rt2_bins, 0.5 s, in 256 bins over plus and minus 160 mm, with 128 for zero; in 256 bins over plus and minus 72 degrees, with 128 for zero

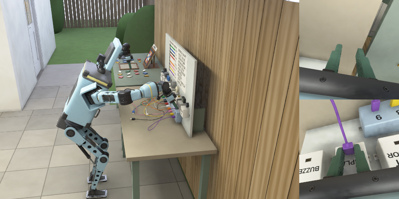R 687 -391 182, 50 0 -87, -1 100 -1, 21. L 404 445 253, 20 0 -98, 0 100 0, 30. Base. Camera 185 -2397 1160, 13 90 -41, 99 -14 0

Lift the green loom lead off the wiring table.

0 120 129 138 128 128 126 186 128 128 128 128 128 128 186 128 128 128
